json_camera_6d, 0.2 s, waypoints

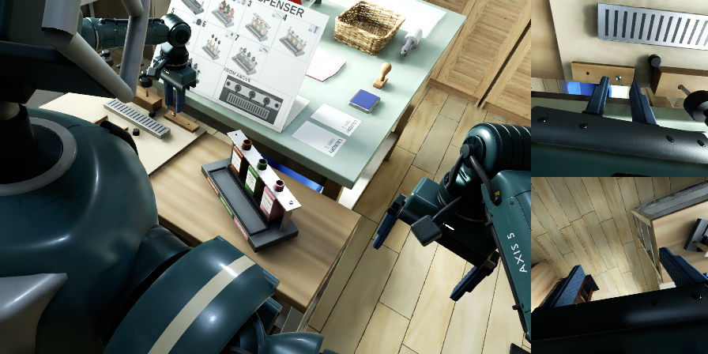R 214 122 589, -17 71 69, -78 -52 34, 110. L -244 -196 1131, -15 71 69, -77 -53 37, 31. Base. Camera 1536, 16 -71 -69
{"right": {"position": [0.214, 0.122, 0.589], "rotation": [-0.599, 0.481, -0.640, -0.783, -0.520, 0.342], "gripper": 0.110}, "left": {"position": [-0.244, -0.196, 1.131], "rotation": [-0.625, 0.474, -0.620, -0.766, -0.527, 0.368], "gripper": 0.031}, "base": [0.000, 0.000, 0.000]}

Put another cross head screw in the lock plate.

{"right": {"position": [0.213, 0.121, 0.589], "rotation": [-0.592, 0.486, -0.643, -0.789, -0.512, 0.340], "gripper": 0.110}, "left": {"position": [-0.245, -0.190, 1.133], "rotation": [-0.630, 0.473, -0.616, -0.762, -0.531, 0.371], "gripper": 0.023}, "base": [0.000, -0.001, 0.000]}
